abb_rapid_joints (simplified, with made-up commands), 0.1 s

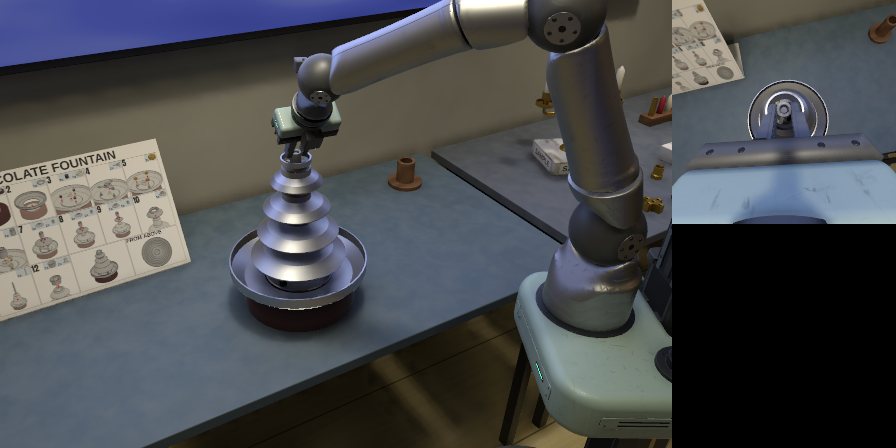R joints -21 20 -40 104 -24 40 68, 555 -215 364, 24 -54 -81, -92 -40 0, 19. Torso joints 504. Base. Camera 476 828 874, 0 -84 -54, -100 -1 1
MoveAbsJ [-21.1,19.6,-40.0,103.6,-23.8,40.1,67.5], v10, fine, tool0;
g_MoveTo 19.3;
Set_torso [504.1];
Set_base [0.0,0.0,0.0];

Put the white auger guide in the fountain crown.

MoveAbsJ [-21.1,19.7,-40.0,103.7,-23.8,40.0,67.6], v20, fine, tool0;
g_MoveTo 36.3;
